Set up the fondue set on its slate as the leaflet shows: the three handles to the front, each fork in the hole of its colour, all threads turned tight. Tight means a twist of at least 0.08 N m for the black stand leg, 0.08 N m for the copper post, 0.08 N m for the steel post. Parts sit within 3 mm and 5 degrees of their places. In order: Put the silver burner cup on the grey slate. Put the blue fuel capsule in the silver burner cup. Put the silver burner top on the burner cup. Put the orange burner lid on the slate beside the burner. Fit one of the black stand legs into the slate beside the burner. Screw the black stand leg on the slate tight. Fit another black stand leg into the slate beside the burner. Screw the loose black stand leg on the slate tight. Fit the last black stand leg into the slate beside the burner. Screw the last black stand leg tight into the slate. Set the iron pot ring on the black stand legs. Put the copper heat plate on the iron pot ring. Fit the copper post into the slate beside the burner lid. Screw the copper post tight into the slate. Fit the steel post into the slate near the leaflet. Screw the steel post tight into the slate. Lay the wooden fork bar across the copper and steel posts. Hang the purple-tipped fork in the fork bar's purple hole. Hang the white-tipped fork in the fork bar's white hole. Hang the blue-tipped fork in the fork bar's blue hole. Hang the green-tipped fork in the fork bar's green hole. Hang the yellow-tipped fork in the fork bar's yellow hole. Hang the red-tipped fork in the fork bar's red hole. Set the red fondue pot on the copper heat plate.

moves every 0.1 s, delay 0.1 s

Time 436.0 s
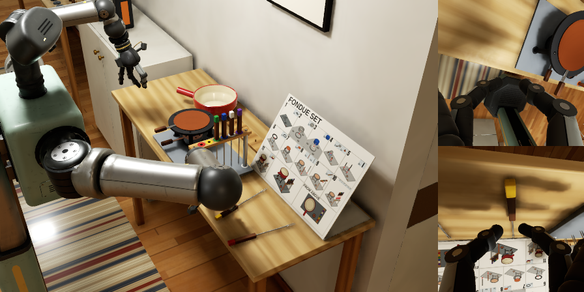C536 R502767547541582541433496574020t500480645i523602629m500518647r477598633e495670457 L421730674533594491567470432021t500520645i523397629m500481647r477398629e325666664

R497511502
R496520503
R497523502
R498519501
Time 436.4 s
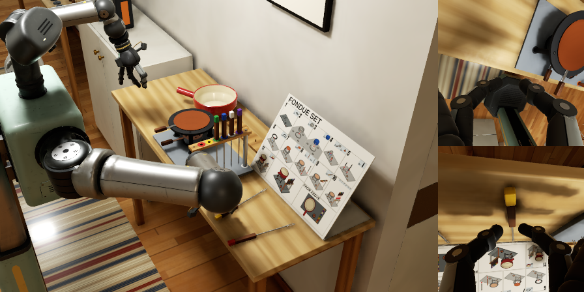C536 R501770547541582541433496574020t500480645i523602629m500518647r477598633e496674458 L421730674533594491567470432021t500520645i523397629m500481647r477398629e325666664

R498511501
hold
R497502501500500501500
hold
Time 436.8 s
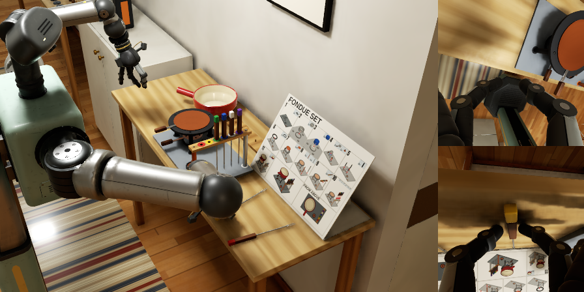C536 R501776547541582541433496574020t500480645i523602629m500518647r477598633e496677459 L421730674533594491567470432021t500520645i523397629m500481647r477398629e325666664

hold
Rt500501501m500498500
Rt500504501m500495500
hold
Rt500505500m500495500
Rt500506500m500495500
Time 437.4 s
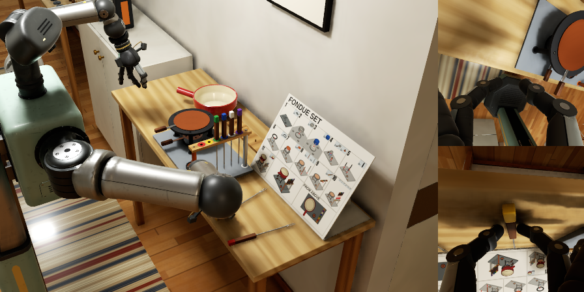C536 R501776547541582541433496574016t500481645i523602629m500515647r477598633e496677458 L421730674533594491567470432021t500520645i523397629m500481647r477398629e325666664

Rt500506499m500495500
Rt500506500m500494500
Rt500504498m500495498
Rt500507497i500496504m500491495r500502498
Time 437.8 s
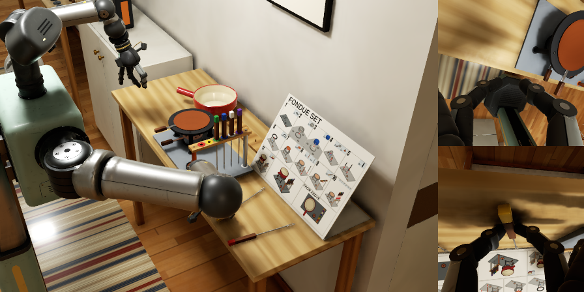C536 R501776547541582541433496574010t500484646i523602629m500511648r477598633e496677458 L421730674533594491567470432021t500520645i523397629m500481647r477398629e325666664

Rt500510496i500494505m500487493r500498501
Ri500494505r500496503
R497498501i500494505r500496503
R497492501i500494505r500497502
